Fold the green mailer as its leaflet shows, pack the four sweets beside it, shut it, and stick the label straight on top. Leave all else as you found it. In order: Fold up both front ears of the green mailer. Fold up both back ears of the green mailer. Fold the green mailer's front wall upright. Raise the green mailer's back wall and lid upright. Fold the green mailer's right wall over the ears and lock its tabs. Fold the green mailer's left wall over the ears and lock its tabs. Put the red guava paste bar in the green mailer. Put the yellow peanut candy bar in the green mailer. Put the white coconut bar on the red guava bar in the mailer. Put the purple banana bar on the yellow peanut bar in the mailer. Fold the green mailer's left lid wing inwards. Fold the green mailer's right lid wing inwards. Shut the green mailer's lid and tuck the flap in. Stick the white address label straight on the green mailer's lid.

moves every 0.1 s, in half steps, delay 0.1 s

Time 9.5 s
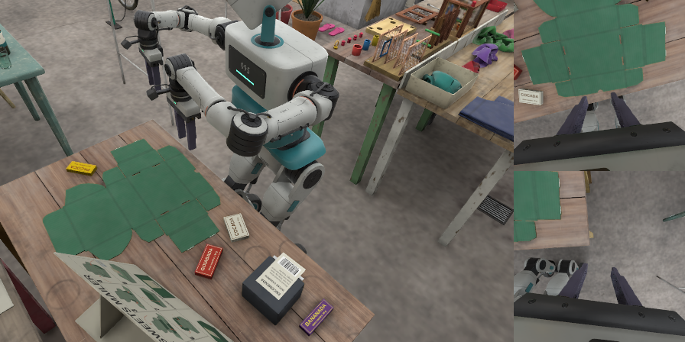C546 R410706560499600500449500586037e436664626 L456695467501600499440501580037e504635410

R524568493504506502463e514486514 L544540437500500500463
R519542468e482416506 L535534447500500498500
R509516456500498500500 L527526459
R507508452500496500500e455334461 L525524463
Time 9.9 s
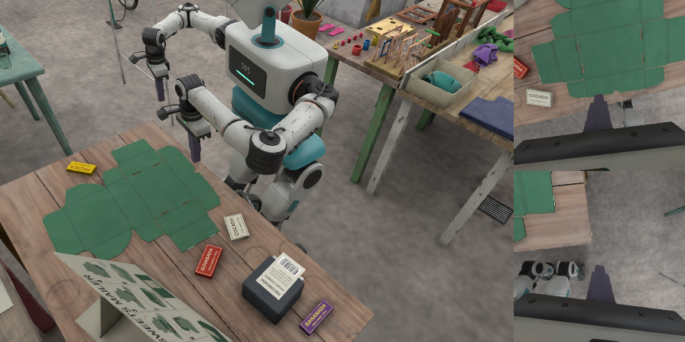C546 R415716555499600502450497587000e434648626 L464703455501600499440501580000e515640401

R508504442500496500500e452346433 L529528457498498500500
R510506422498494500500 L535534445
R510508408498492500500 L542540437498498498500
R513506400498492500500 L546544431
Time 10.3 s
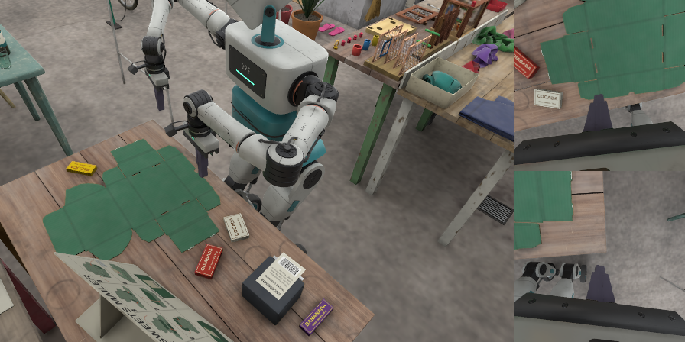C546 R416718540498600503447496585000e422619606 L471710444501600498439503579000e527644395

R515506396498492498500 L546546429
R513506394498490500500 L548546429
R513508394498490500500 L542540437498498498500
R513506394498492500500 L525522465
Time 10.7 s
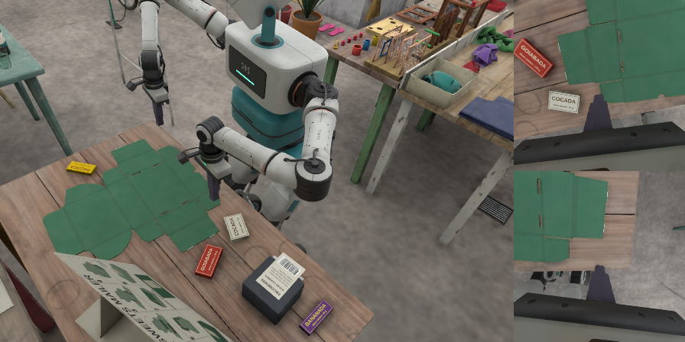C546 R419720518498600504441496581000e415612578 L481720429502600498439503579000e544649391

R512506408498492500500
R507504448 L500500500
R502500484
hold
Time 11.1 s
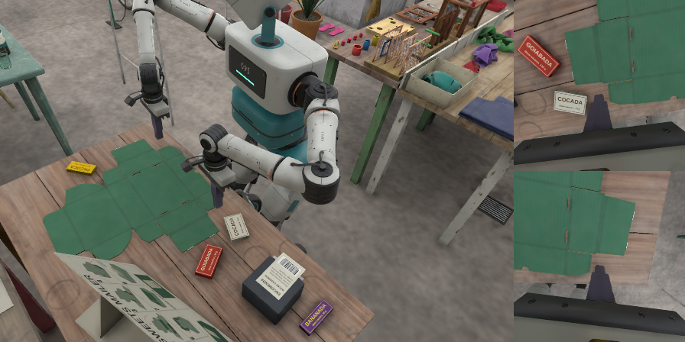C546 R421721506498600504438496579000e414612565 L482721427503600497438504579000e545649391

hold
R498498500
R496498502
R490496506500502502500
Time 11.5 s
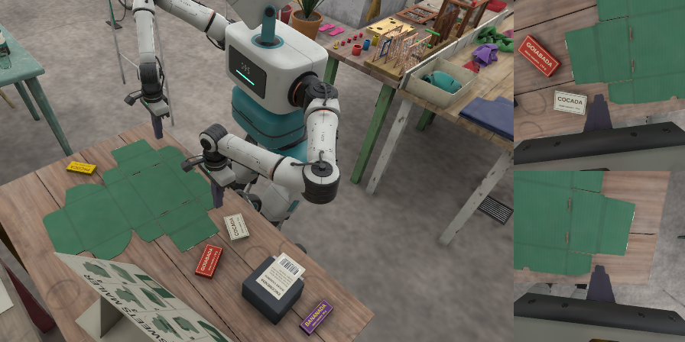C546 R421720506498600503438496579000e414611566 L482721427503600497438504579000e545649391

R484494512500504504500
R478492515502506504500
R471488521502508504500
R463484527502508506500e509486524
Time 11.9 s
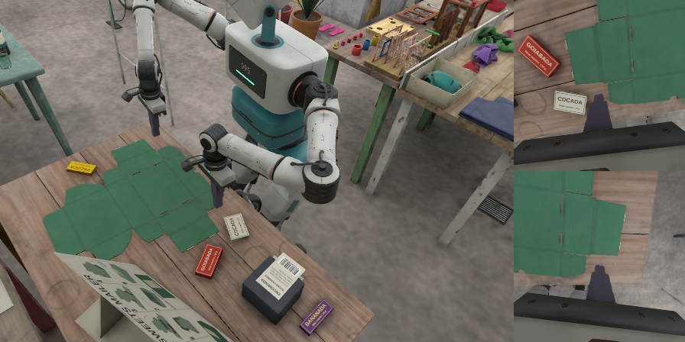C546 R416719509495600504442494581000e415610569 L482721427503600497438504579000e545649391

R459482531502510508500e513480526
R455478537502512510500e515480530
R453476543502514510500e517478536
R451472549502516510500e519480541
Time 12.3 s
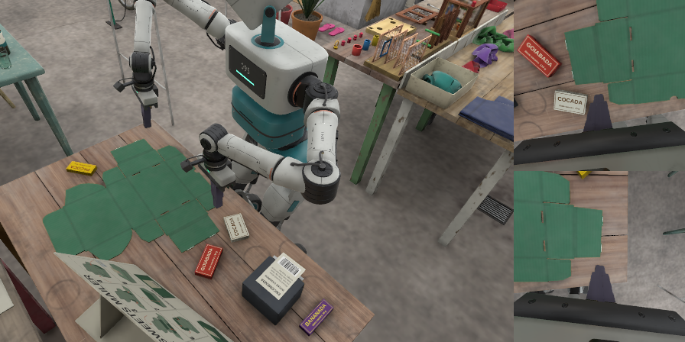C546 R407714517489599505450490586000e418606576 L482721427503600497438504579000e545649391

R451470555502518510500e521480545
R450470559500518510500e525482549
R452470563500520508500e527484553
R456470567500522508500e529488555
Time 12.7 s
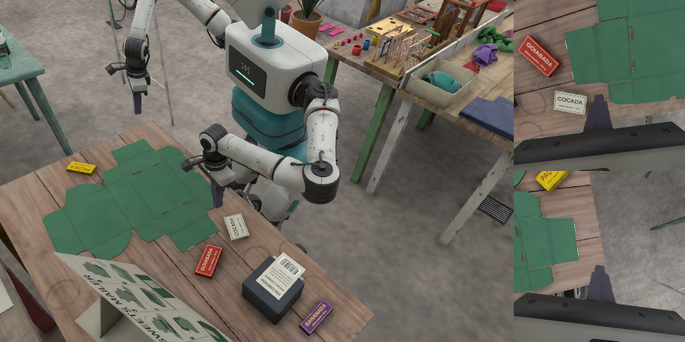C546 R396707530484598507463487592000e423603588 L482721427503600497438504579000e545649391

R462470569498522508500e530492557
R468474569498522506500e532496559
R474478569496522504500e532502559
R480482567494522502500e534508561
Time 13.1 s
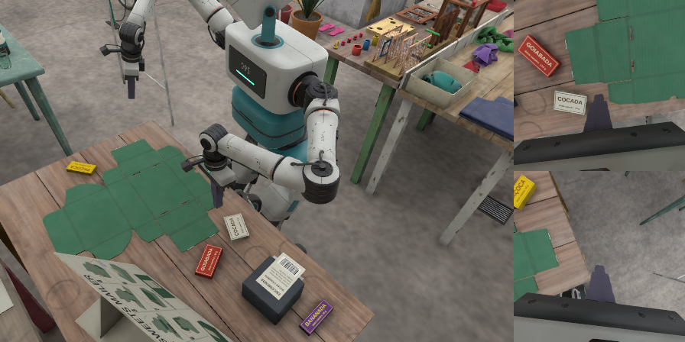C546 R389702545481598507479489597000e430602601 L482721427503600497438504579000e545649391

R488488566494522500500e534514561
R496496562492522498500e532522559
R503502552490520498500e530528557
R507508544490518496500e527536553
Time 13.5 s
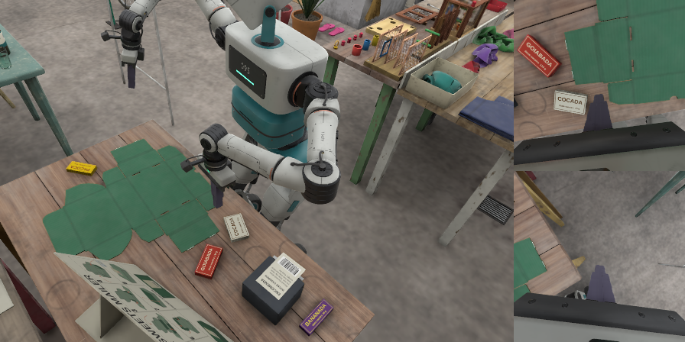C546 R388700558483598502495497600000e438608615 L482720427503600497438504579000e545649391

R513514534488516494500e523542547 L500500500
R517520522486512492500e521548545
R522526511486510490500e515554540
R524528499486506488500e507560534
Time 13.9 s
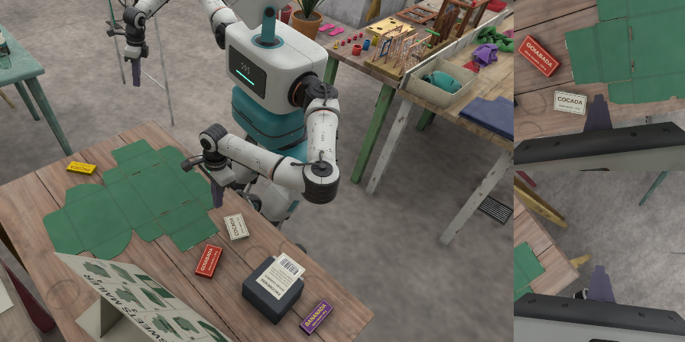C546 R391704563489599493505507600000e443618626 L482720427503600497438504579000e545649391

R526530485484502488500e503562528
R531530475484500488500e499564522
R533528465486496488500e494560514
R531524455486492490500e486558504
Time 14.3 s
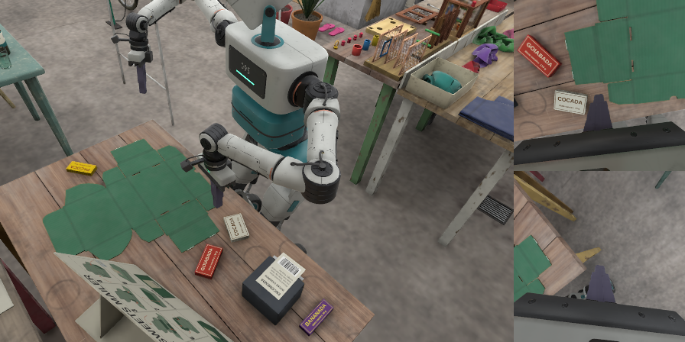C546 R398711558498598481506519598000e442631630 L482720427503600497438504579000e545649391

R533522449486488490500e480558495
R534518443488486490500e476556493 Le502494502
R534516441490484492500e468550485
R532510441492482494500
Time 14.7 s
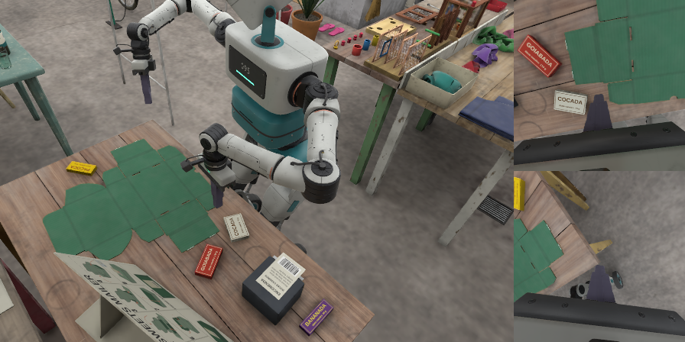C546 R405715546507596473498527596000e437643629 L482720427502600497438504579000e545648391

R532506441494480494500
R531502445496478496500e463530471
R529500449498478498500
R527496453498476500500e465518467
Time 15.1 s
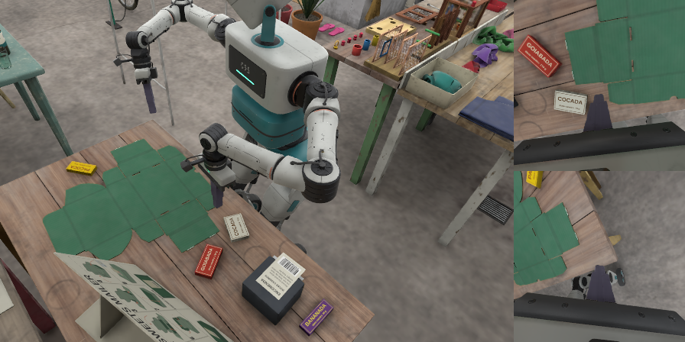C546 R412716533515595472483530594000e430650622 L482720427503600497438504579000e545648391

R523496459500476502500e465500465
R519494464504478504500
R517492470506478506500e467480463 Le500500498
R515492476506480506500e471472465
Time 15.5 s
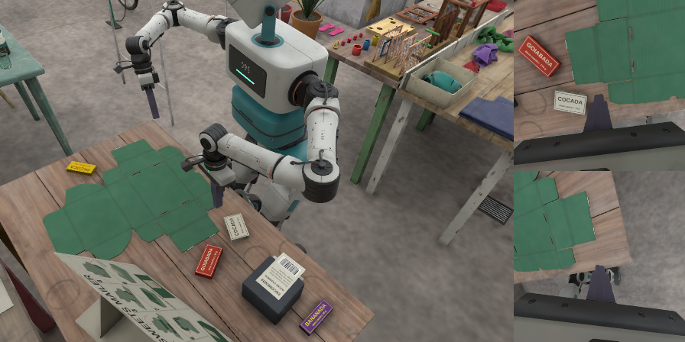C546 R416715525517596477466527590000e422650614 L482720427503600497438504579000e545648391

R508490482508480508500e475470465 Le500498498
R508492488510482508500e479476465
R502492492510484508500e483472472
R500490496510486510500e485470472
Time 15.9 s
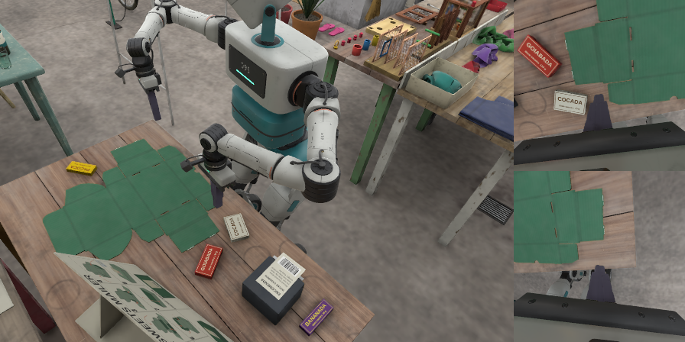C546 R418713523513598486453519586000e417643607 L482721427503600497438504579000e545648391

R496490498510486510500e487472474
R494490500510488510500e489472476
R492492504510490510500e493470480
R492492506510492508500e494472482
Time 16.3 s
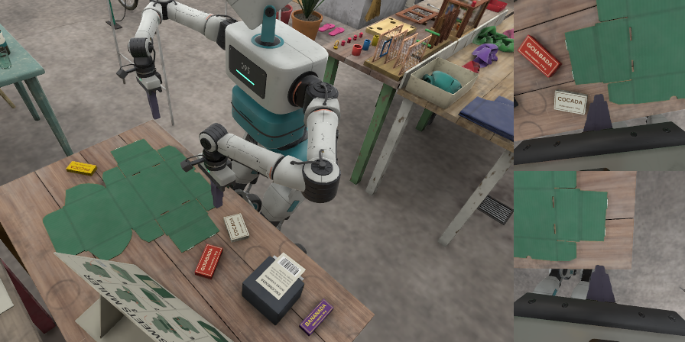C546 R416711523506600494444508582000e415637602 L482721427503600497438504579000e545648391

R492490506508492508500e496474484
R492490506508494508500e498474490
R492492506506496506500e498482486
R492494506506496506500e500482494
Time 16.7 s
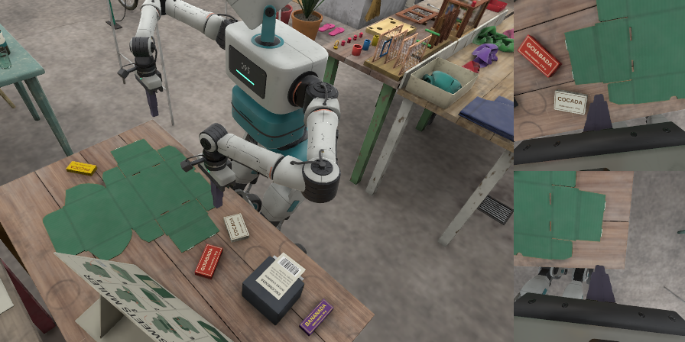C546 R415709524501600500440501580000e414632599 L482721427503600497438504579000e545648391

R492494506e502482492
R496496504504498504500e500490494
R498498502e498496494
hold
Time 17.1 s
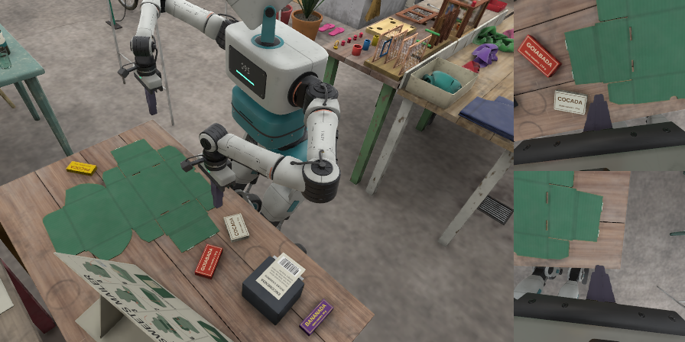C546 R414708525498600503439497579000e414630597 L482720427503600497438504579000e545648391

hold
hold
hold
R513524462
R528548427
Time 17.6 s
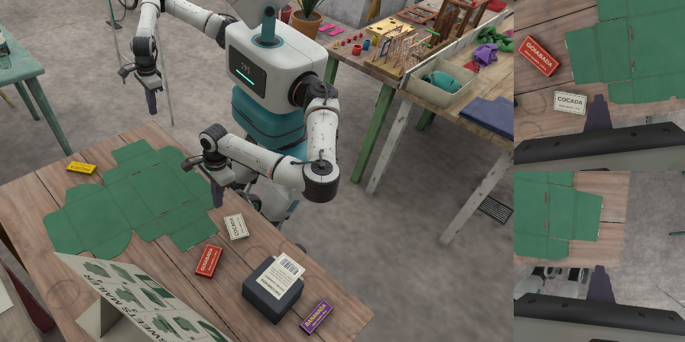C546 R414708524498600503439497579000e413629594 L482720427503600497438504579000e545648391

R534558411
R534554417e479504397 L500504500
R523546447 L498518504
R509536480 L498536504
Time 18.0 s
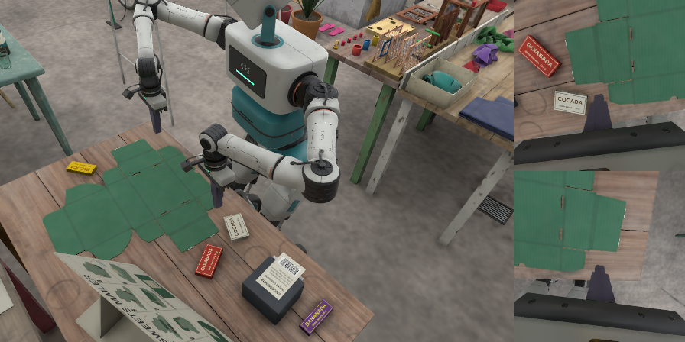C546 R421720507498600504438496579000e408630573 L482721427503600497438504579000e544649391

R502530496 L498544506
R502530498 L496542508
R502530496 L494526510
R502528496 L490508514
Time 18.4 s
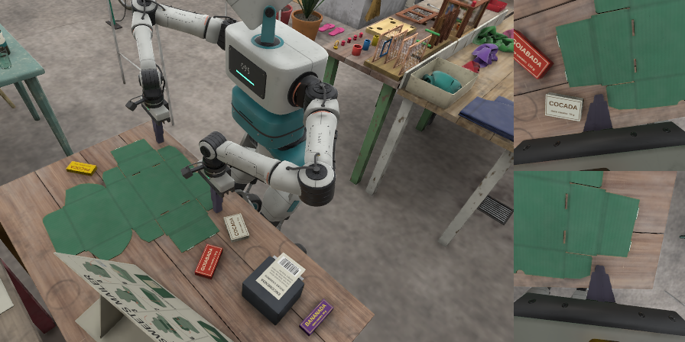C546 R421727505498600503439496579000e407634571 L481730429503600497438504579000e542653392

R506518490 L488500514502500502500
R510506488 L490494512
R510498486 L494484508
R510494488 L496476506
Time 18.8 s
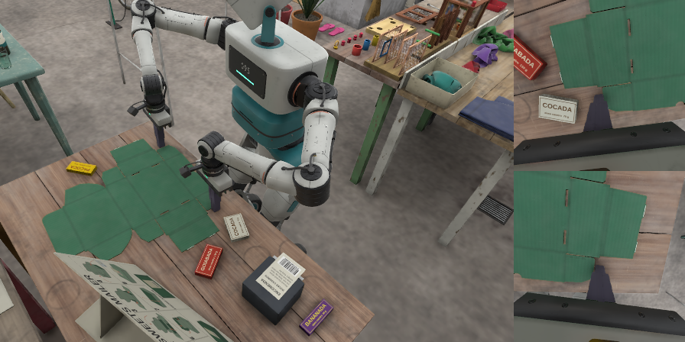C546 R422730504497600503439496579000e407634569 L480729431502600497438504579000e540652392

R510484488 L492474512
R510474486 L490476512
R512472482 L500494498
R512476484 L512514484
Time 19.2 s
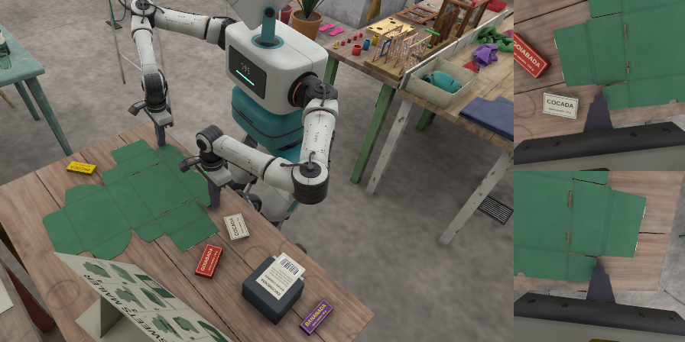C546 R423727503497600504439495579000e407632568 L479724431503600496438505578000e540651392

R498494500 L514530484
R483512520e499504528 L506530492
R483528522e500506518 L496520504
R492532510e498512504 L490506512
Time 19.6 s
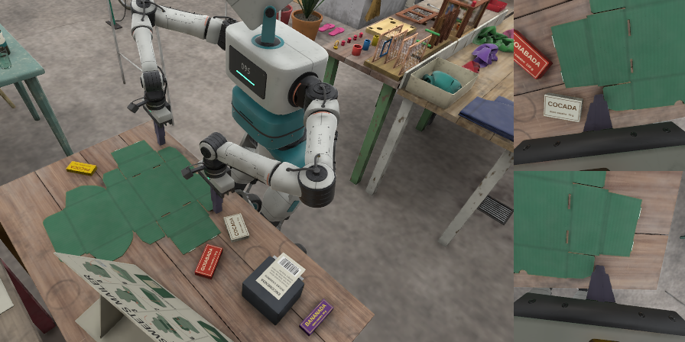C546 R422727504498600503439496579000e407633571 L481730429502600497438503579000e543653391

R502520496 L490504514
R508506488 L494500508
R510502488 L492486510
L490468512
